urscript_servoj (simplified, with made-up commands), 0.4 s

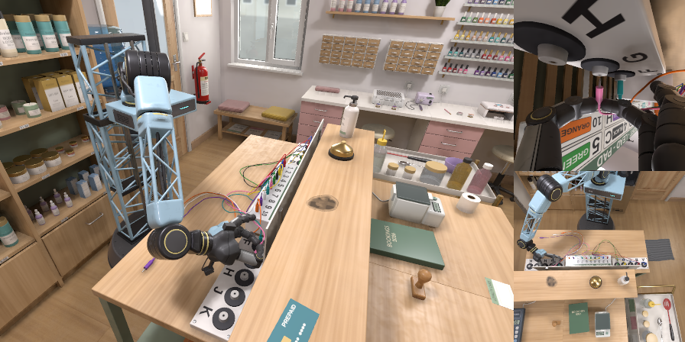R joints 29 71 -7 66 75 77 133, 877 -233 73, 44 79 -44, -87 48 0, 3, tips 0 -15 158, 30 95 176, 0 12 160, -30 95 176. Torso joints 594. Camera 1168 -727 682, -46 72 -52, 83 56 4
servoj([0.5085, 1.2454, -0.1230, 1.1586, 1.3129, 1.3522, 2.3258])
rq_move(249)
set_thumb([0.000, -0.015, 0.158])
set_index([0.030, 0.095, 0.176])
set_middle([0.000, 0.012, 0.160])
set_ring([-0.030, 0.095, 0.176])
set_torso([0.594])

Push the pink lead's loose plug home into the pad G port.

servoj([0.5111, 1.2571, -0.1210, 1.1499, 1.3135, 1.3497, 2.3232])
rq_move(255)
set_thumb([0.000, -0.007, 0.154])
set_middle([0.000, 0.000, 0.153])
